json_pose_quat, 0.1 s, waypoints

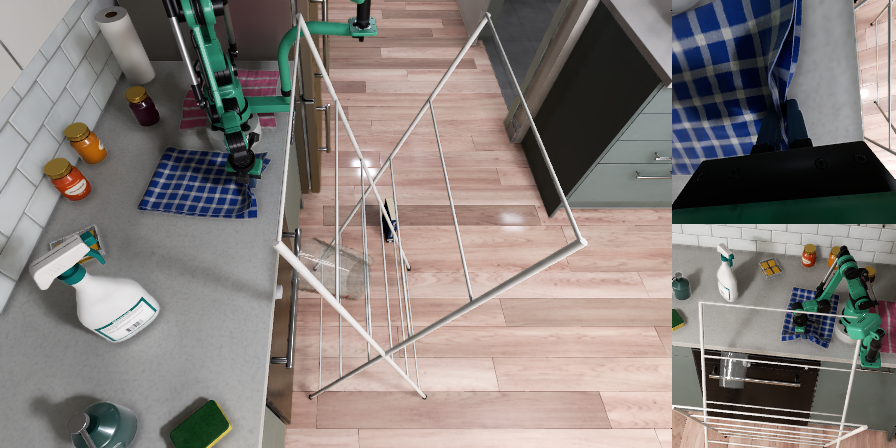R 195 60 24, -22 -5 -97, 14 99 -8, 7. Camera 810 248 754, -55 2 -83, 4 100 0
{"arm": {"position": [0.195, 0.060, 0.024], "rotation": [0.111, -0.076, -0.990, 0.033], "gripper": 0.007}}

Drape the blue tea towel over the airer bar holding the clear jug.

{"arm": {"position": [0.195, 0.073, 0.067], "rotation": [0.110, -0.062, -0.991, -0.051], "gripper": 0.005}}
